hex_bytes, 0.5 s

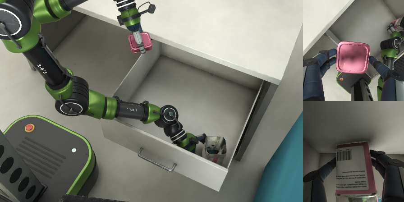R 213 1177 555, 78 62 -7, 9 0 100, 67, tips 0 -41 144, 12 43 147, -12 43 147. L -46 854 839, 22 97 5, 23 0 -97, 75, tips 0 44 145, 12 -47 146, -12 -48 146. Camera 1213, -1 83 56, 100 1 0

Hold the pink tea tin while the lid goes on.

7B2AB241E78E7F77C9952800800800800800800800800800800800800800800800868800800800800800800800800800
